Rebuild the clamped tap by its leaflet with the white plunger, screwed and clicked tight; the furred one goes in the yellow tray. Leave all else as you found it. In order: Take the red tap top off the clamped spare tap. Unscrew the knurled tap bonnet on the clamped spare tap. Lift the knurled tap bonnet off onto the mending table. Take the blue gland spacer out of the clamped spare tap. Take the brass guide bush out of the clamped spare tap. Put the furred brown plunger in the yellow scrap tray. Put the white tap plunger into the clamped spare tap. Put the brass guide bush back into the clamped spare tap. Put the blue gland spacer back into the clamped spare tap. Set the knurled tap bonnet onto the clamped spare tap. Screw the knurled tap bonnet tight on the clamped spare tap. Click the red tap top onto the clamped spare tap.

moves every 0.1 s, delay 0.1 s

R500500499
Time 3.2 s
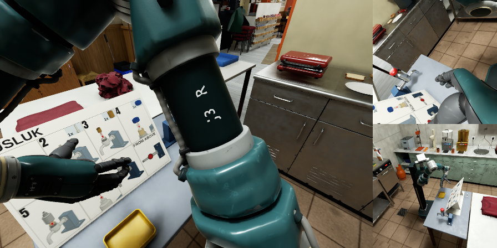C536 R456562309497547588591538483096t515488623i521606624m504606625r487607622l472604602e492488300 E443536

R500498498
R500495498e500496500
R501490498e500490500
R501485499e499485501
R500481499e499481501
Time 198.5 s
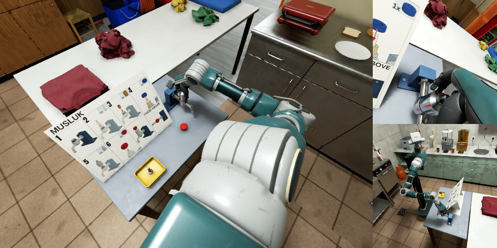C557 R498643386501600500438501579049t516515624i524578625m506579625r490541562l479539557e578592316 E443557

R500499500500456501500r500500502l500500502e504472517
R500499500500458501500r500500502
R501500500499458500500r500500502
R501499500499456500500r500500502
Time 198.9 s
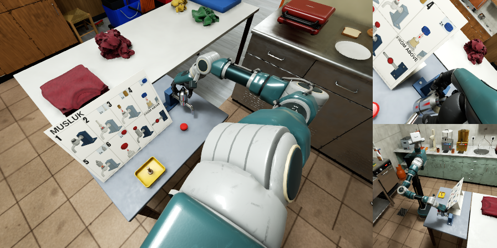C557 R498643386501600500404501527049t515515624i524578625m506579625r490541565l478539559e577583323 E443557

R500499500499454500500
R500499499500453501500
R501498499500453500500
R501499499500455500500
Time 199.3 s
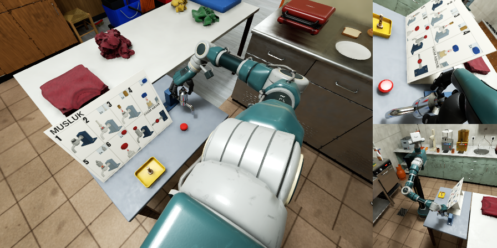C557 R497643386500600500408500460048t515515624i524578625m506579625r490541566l478539559e565581333 E443557

R501498500500455500500e454512519
R501499499499452499500
R500499498500453499500
R499499498500458499500
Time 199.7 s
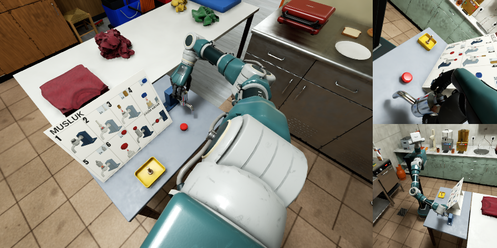C557 R497643386499600500454500411048t515515624i524578625m506579625r490541566l478539559e546584340 E443557

R500499498500469499500
R501499498500484499500
R501500497500495499500
hold
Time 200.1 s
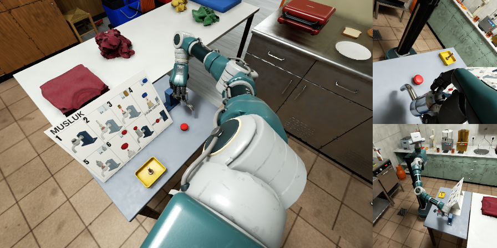C557 R497643386500600500481500402048t515515624i524578625m506579625r490541566l478539559e540584342 E443557

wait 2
Rt500502500i500498500m500498500
Rt500505500i500495500m500495500
Ri500495500
R501499498t500504500i500494500m501495500
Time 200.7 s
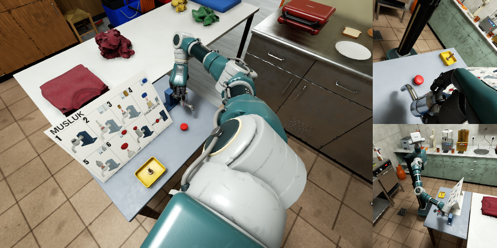C557 R497643386500600500481500402043t515518624i524575626m506576625r490541566l478539559e539585342 E443557

Rt500499500i500494500m501495500
Ri500494500m500495500
Ri500497500m500495500
Ri499500500m500495500
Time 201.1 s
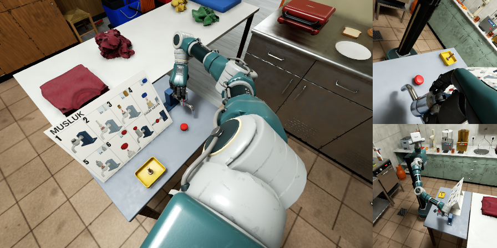C557 R497643386500600500481500402038t515518624i524570626m507571625r490541566l478539559e539585342 E443557

Rt500506499i499497499m500498499
Rt501511498i499494498m500496498r500500498l500500498
R501499499500501500500t501516497i499491498m499494497r500500497l501500497
R500499498501511500500t501512499i499493499e507497500
R500499498501525500500i499492499r500500497l501501498
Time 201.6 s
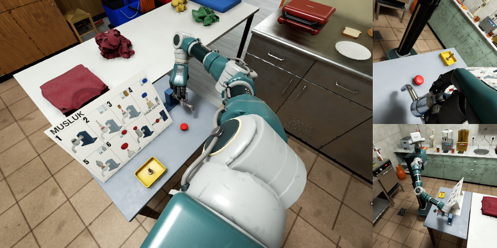C557 R497643386500600500479500402034t515520624i524569625m506569625r490541564l479539557e541584342 E443557

R501499498501537500500t501512498i499492498r500500497l501500498
R501500498500544501500t501513497l500500498
R501500497500545501500r500500497l500500498e545488486
R501499497501543501500l500500498
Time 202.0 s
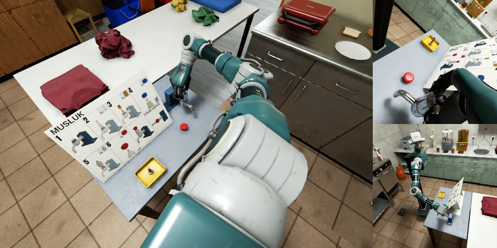C557 R497643386500600500431500428034t514519624i524568625m506569625r490540561l479540555e557582338 E443557

R500499497501542500500e537498480
R500499497500543501500t505514498r500501498l500501498e533510474
R501499496500545501500
R501500496501546500500
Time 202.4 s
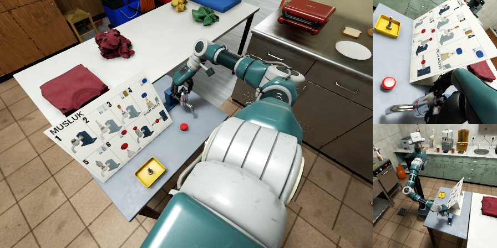C557 R497643386500600500402500482034t513519624i524568625m506569625r490541558l479540552e572581329 E443557

R501500496501545500500r499501498l500501499
R500499495500544501500e515517475
R500499496500544501500e504537471
R500499497501546500500t505512498m500491498r500501499e497540473
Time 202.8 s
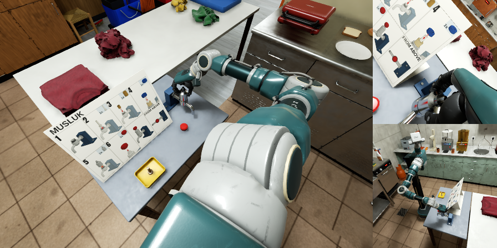C557 R498643386500600500408500539033t513521624i524568625m506570625r490542556l478542551e578583321 E443557

R500500496501547500500
R500500496501549500500
R501499497500550500500
R501499497500551500500t505510498i498490498m500489496
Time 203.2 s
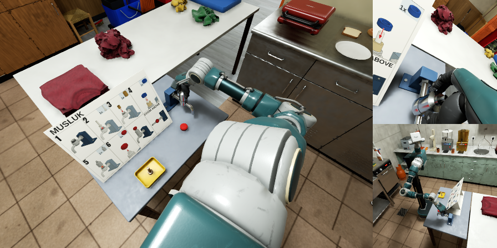C557 R498643386500600500453500588033t514522624i524569625m506571626r490543556l478542551e575599312 E443557

R501499497500552499500
R500499497500552499500
R500499498500552499500t500510498m500491497
R500498498500549499500
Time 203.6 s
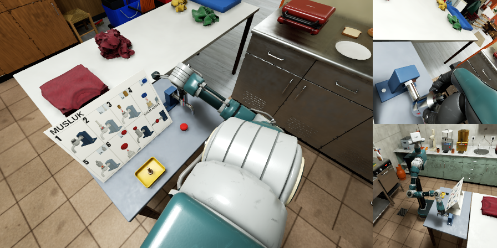C557 R498643386499600500534500594033t518522624i523570626m506570625r490543556l478542551e553614313 E443557

R500498497500542499500
R500498497500532499500e467505509
R500498497500517499500t499511498i499491498
hold
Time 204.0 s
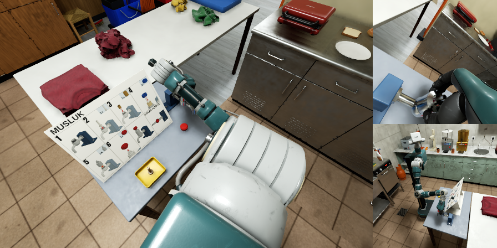C557 R499643386500600500578500563033t517521624i523569626m506570625r490543556l478542551e539617316 E443557

R500498497500501500500
hold
hold
R500498497500497499500t499507499i499495499m500495499
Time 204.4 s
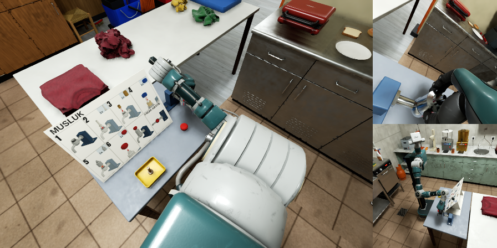C557 R499643386499600500579500561033t516521624i524569626m506570625r490543556l478542551e539617316 E443557

R500498497500493499500t500501500i500499500m500499500
R500498497500487500500t500499500i500501500m500501500
R500499498499481500500t500498500i500501500m500501500
R499499498499472500500t499498500i500502500m500502500
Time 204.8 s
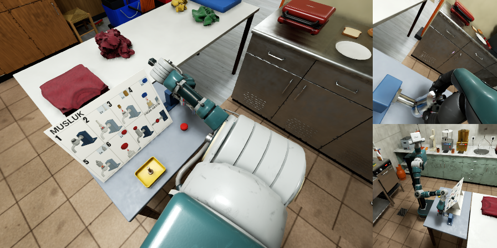C557 R499643386500600500570500571037t517519624i524571626m506571626r490543556l478542551e544616315 E443557

R499499498500463500500t499497500i500502500m500503500
R499500497500455500500t499494500i500508499m500508499r500499502l500499502e548481492
R499500497500450500500t499497500i500508499m500507499r500499503l501497503
R500499498500447500500i500505499r500500505l501498505
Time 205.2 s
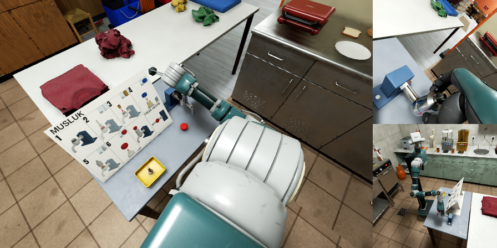C557 R498643386500600500529500596043t516516624i524575626m506575626r490542556l478541551e557612313 E443557

R500499498500447500500t499500500i500501500m500501500r500500505l500499503
R499499498500448501500i500499500r500499503l500500502
R500499498500449501500r500500502l500500502
R500499499500452501500i500499500r500500502
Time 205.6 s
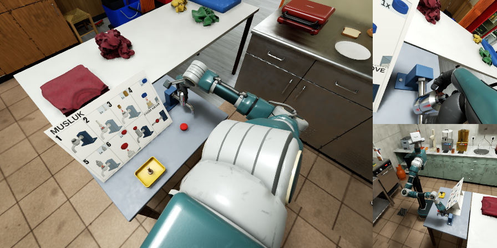C557 R498644386501600500446501584050t515514624i524580625m506579625r490541562l478539556e577594315 E443557

R500499500500455501500r500500502e505472518
R500499500499456500500r500500502l501500502
R500499500499456500500
R500499500500456501500r500499501
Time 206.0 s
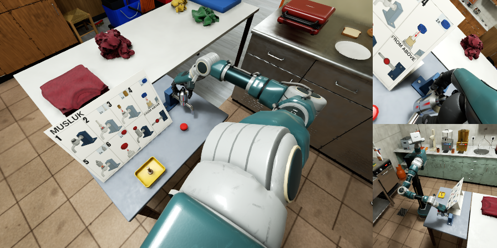C557 R497643386501600500405501532050t515514624i524579625m506579625r490541564l479539558e576584323 E443557

R501499499499453501500r500499501l500500501
R501499499499451500500
R500498500500452500500
R501498500500453500500r500500501
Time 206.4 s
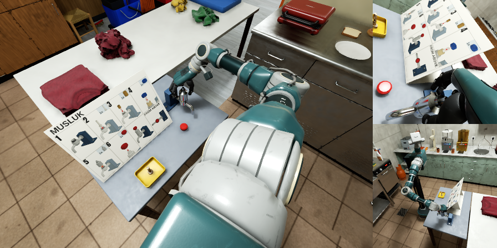C557 R497644386500600500404500473049t515514624i524579625m506579625r490541565l479539559e567583331 E443557

R501498499500453500500
R500499498500453499500
R500499498500455499500
R500499498500460499500
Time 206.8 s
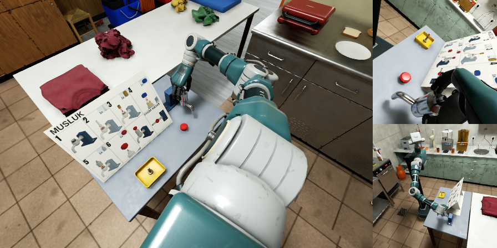C557 R497643386499600500450500413049t515514624i524579625m506579625r490540566l479539560e546584341 E443557

R500499498500472499500
R501499498500487499500
hold
hold
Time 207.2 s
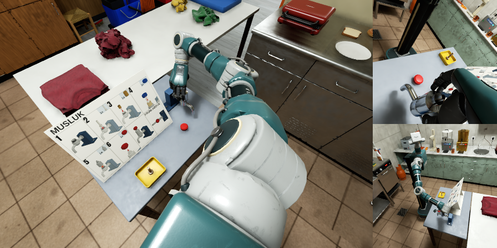C557 R498643386499600500481500402049t515514624i524579625m506579625r490540566l479539560e540584342 E443557

hold
hold
Rt500503500i500497500m500498500
Rt500505500i500495500m500495500
Ri500495500
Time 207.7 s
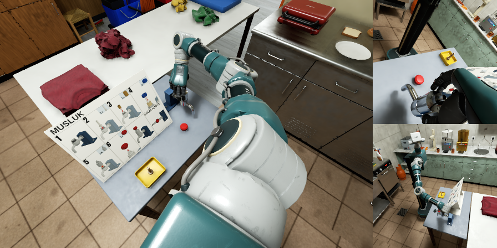C557 R497643386500600500481500402049t515515624i524578625m506579625r490540566l479539560e539584343 E443557

Rt500505500i500495500m500495500
Rt500504500i500495500m500495500
Rt500499500i500496500
Ri500495500m500496500
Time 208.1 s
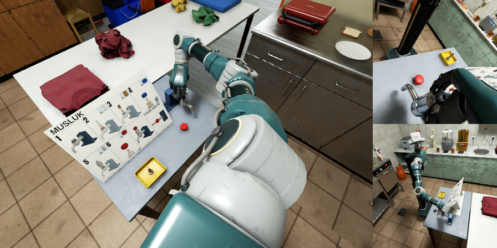C557 R497643386500600500481500402037t515519625i524571625m506572625r490540566l479539560e539584342 E443557

Ri500501500m501495500
Ri500501500
Rt500504500i500498500m500499500
Rt500510499i499494499m500497499r500500498l500500498
Rt500512498i499493499m499496498r500500497l501500497
R500500498500502500500t501510498m500495498
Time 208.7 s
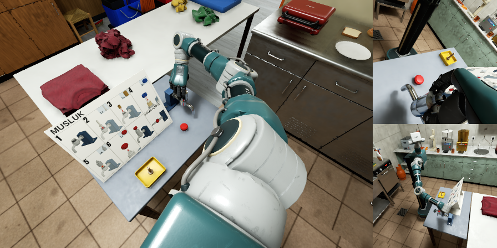C557 R497643386500600500481500402034t515520624i524570626m506569625r490540564l479539558e539584343 E443557

R500500498500514500500t501511498i499493499m500494498r500500497l501501497e509495500
R501500498500527500500r500500497
R501500497501537500500t501512498i499492498m500494498l500500498
R501500497501543500500t502514497m500493498r500500497l500500498
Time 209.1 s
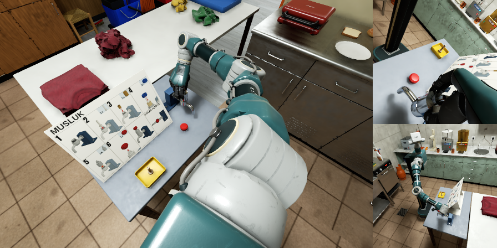C557 R497643386500600500449500414034t514520624i524569626m507569625r490540561l479540555e548582341 E443557

R501500497501544501500t502516497i499492498l500500498
R501500497500543501500t503516497r500501497l500501498e539494483
R500500496500542501500t504516497l500501498e534507477
R500500496500544500500e533512473
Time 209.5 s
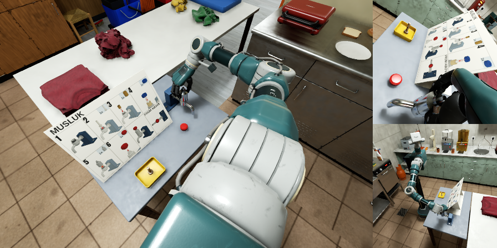C557 R497643386500600500411500453034t513520624i524568625m507569625r490541558l479540553e561580336 E443557

R501500496500546500500t505516497m499493498r499501498l500501499
R501500496501546500500
R501500495501545501500
R500500495500545501500t506516497r500501499e514519474
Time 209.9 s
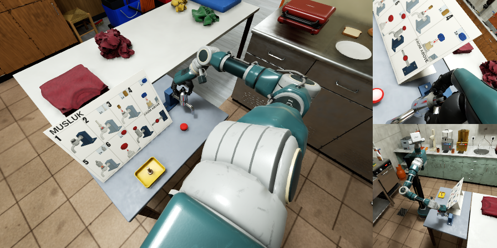C557 R498643386500600500403500525033t512520624i523568625m506569625r490542556l478542551e577582323 E443557

R500500495500545500500e503537471
R500500496500547500500e495540474
R500500496501549500500e488536480
R500499496501550500500t507514497i499491498m500491497e480535486
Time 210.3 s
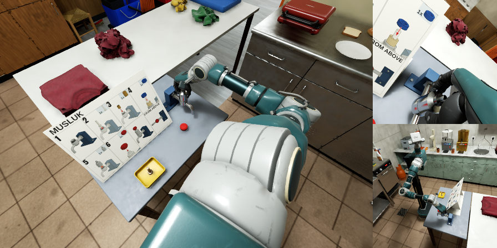C557 R498643386500600500441500580033t513521624i523570626m506570626r490543556l478542551e576597313 E443557

R500499496500550500500
R499499497500551500500
R499499497501552500500
R499499498501552500500
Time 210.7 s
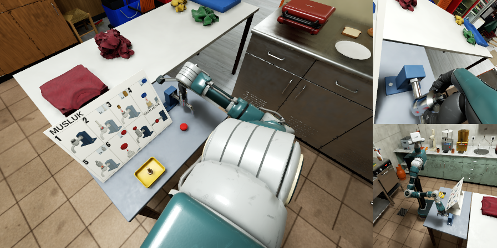C557 R498644386499600500501500600033t516522624i523571626m506570625r490543556l478542551e566607311 E443557

R499499499500552500500
R499498499500548500500t502513498i499489498e449513512
R499498499500541499500
R499498499500529499500
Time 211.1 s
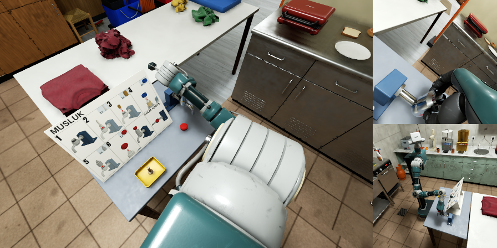C557 R499644387500600500571500571033t516520624i523569626m506568625r490543556l478542551e542617315 E443557

R499498499500514500500
hold
hold
R500499499t503515497m500493498
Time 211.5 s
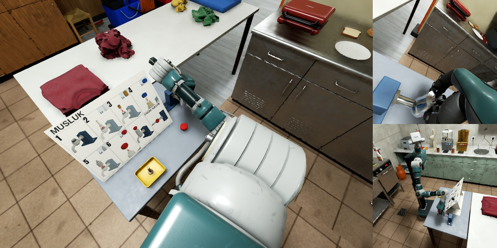C557 R499644387500600500579500562033t515520624i523569626m506568625r490543556l478542551e538618316 E443557

hold
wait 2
R499499499500497500500t502509499i499495499m500496499
R499498499500494500500t500502500i500499500m500499500
R499498499500488500500t500499500i500501500m500501500
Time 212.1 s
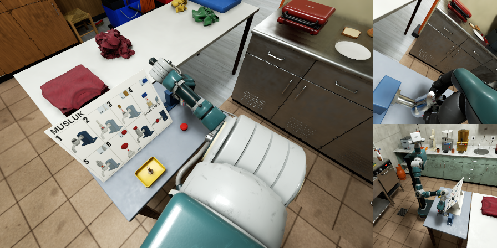C557 R499644387500600500576500565034t516520625i523570626m506569626r490543556l478542551e539618316 E443557

R499499499500481500500t500499500i500501500m500502500
R499499498500472500500t500498500i500502500m500502500
R499499497500463500500t500497500i500502500m500502500
R500499497500455500500t500493499i500509499m500509499r500499502l500499502e549482493
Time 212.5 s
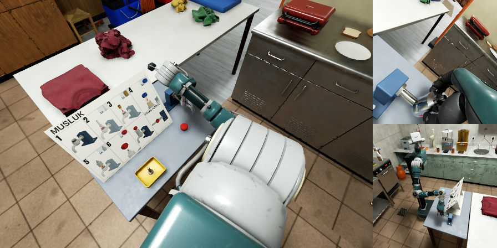C557 R498644387500600500552500585039t515518625i523572626m505572626r490543556l478542551e546616314 E443557

R500499497500450500500t500496500i500507499m501509499r500499504l501497503
R500499497500447500500t500499500m501506499r500497505l501498505
R499500498500447500500i500501500m501501500r500499506
R499499498500447501500
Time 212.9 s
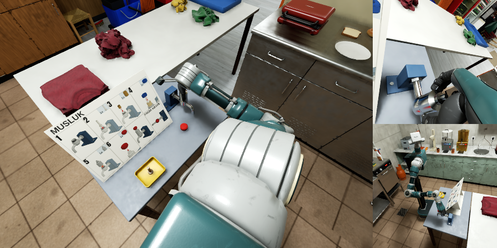C557 R498644386501600500481500598051t515514624i523579625m506580625r490540561l479539555e566607312 E443557

R500499499499448501500r500501503l500500502
R501499499500451501500m500499500r500500502
R501499500500455501500r500500502l500500502e506471518
R500499500500456501500
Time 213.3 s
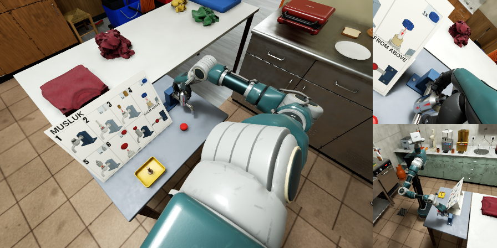C557 R498644386501600500415500553049t515515624i523579625m507579625r490540565l478539558e578588318 E443557

R500499500499455500500l500500502
R500499500499453500500
R500499499499450500500
R501499499500449500500
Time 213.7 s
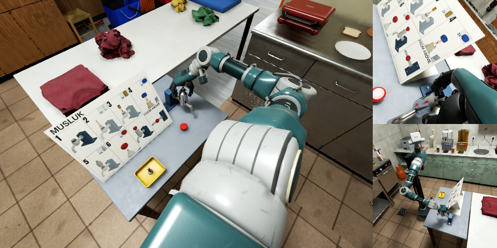C557 R497644386501600500401501487049t515515624i523579625m507579625r490541566l478539560e570584329 E443557

R501498500500451500500
R501498499499453500500
R501498499499452500500
R501499498500451499500
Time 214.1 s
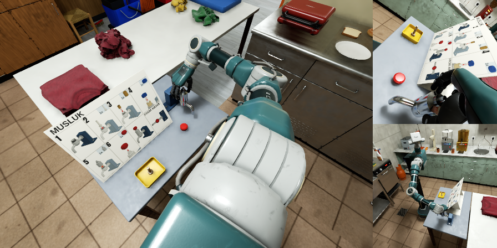C557 R497644386499600500434500425049t515515624i523579625m507579625r490541566l478539560e553584338 E443557

R500499498500456499500
R500499498499463499500
R500499498500478499500
R500499498500492499500
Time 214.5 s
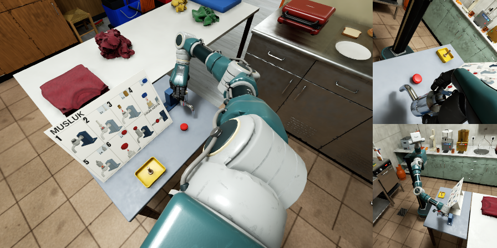C557 R497643386499600500478499402049t515515624i523579625m507579625r490541566l478539560e541585342 E443557

hold
hold
hold
hold
R501499497
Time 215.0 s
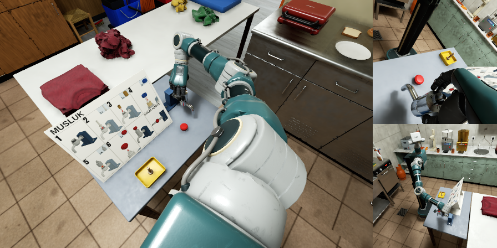C557 R497644386500600500481500402049t515515624i523579625m507579625r490541566l478539560e539585343 E443557

hold
R501499497
hold
hold
Rt500502500i500498500m500498500
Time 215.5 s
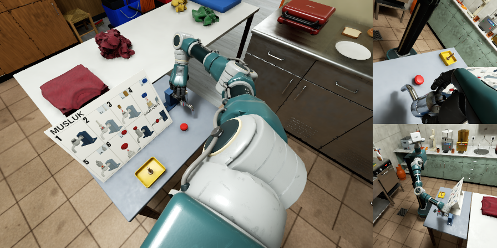C557 R497644386500600500481500402049t515515624i523579625m507578625r490541566l478539560e539585342 E443557

Rt500505500i500495500m500495500
hold
Rt500505500i500495500m500495500
Rt500501500i500495500m500495500
Rt500499500i500495500m500495500
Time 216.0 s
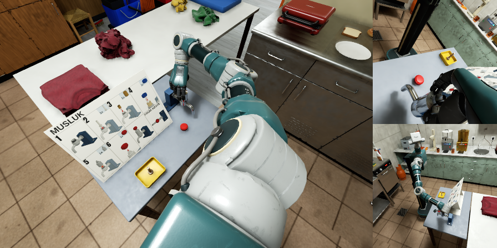C557 R497644386500600500481500402039t515519625i523573625m507573625r490541566l478539560e539585342 E443557

Ri500495500m500495500
Ri500495500m500495500
Rt500502500i500499500m500499500
Rt500507499i500497499m500498499l501500499
Rt501513498i500495498m500496498r500500497l501500497
Rt501515497i499492498m499493497
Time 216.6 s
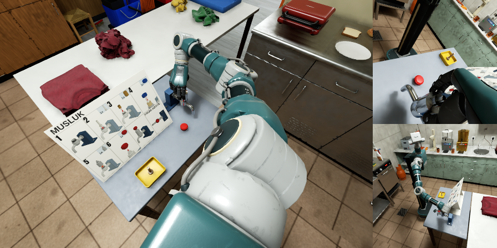C557 R497644386500600500481500402035t515519624i524569626m507569625r490541566l479539559e539585342 E443557

R501499498501501500500r500500497l501500497
R501499498501512500500t501514497i499491498m500492497r500500497l501500497e509497499
R501499498500526500500m500493498
R501499498500539500500r500500497l500500498
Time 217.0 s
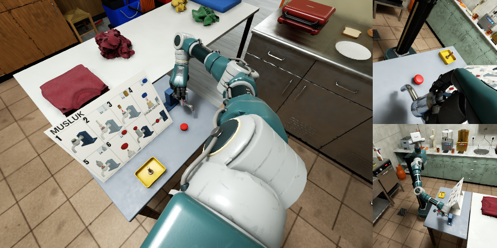C557 R498644386500600500469500405033t514520624i524569625m506568625r490540561l479539555e544584342 E443557

R502499498501547500500r500500497l500500498e544492487
R502499497501547501500
R501499497500543501500t504515498r500501497l500501498
R500499496500542501500e535500480
